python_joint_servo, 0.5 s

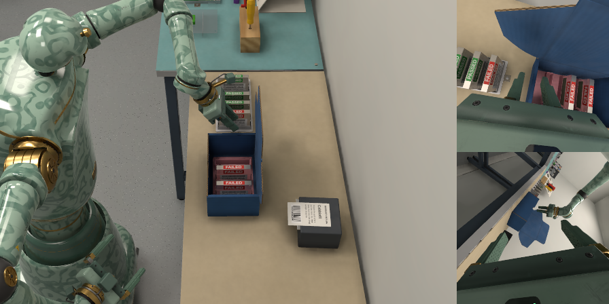R joints 18 105 -77 119 13 76 29, 287 -324 91, 50 86 -7, -61 41 67, 110. L joints 117 28 -111 112 -144 84 69, 570 99 138, 58 1 -81, 1 -100 0, 34. Torso joints 248. Base. Camera 537 -1103 1375, 1 66 -75, 100 -1 0
right.servo_j([0.307, 1.824, -1.346, 2.085, 0.225, 1.320, 0.498])
right.gripper.move(0.110)
left.servo_j([2.040, 0.488, -1.941, 1.955, -2.512, 1.458, 1.202])
left.gripper.move(0.034)
torso.move(0.248)
base.move(0.000, 0.000, 0.000)

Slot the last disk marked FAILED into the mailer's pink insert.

right.servo_j([0.484, 1.823, -1.483, 2.086, 0.191, 1.283, -0.511])
left.servo_j([2.078, 0.786, -2.001, 2.047, -2.486, 1.335, 1.059])
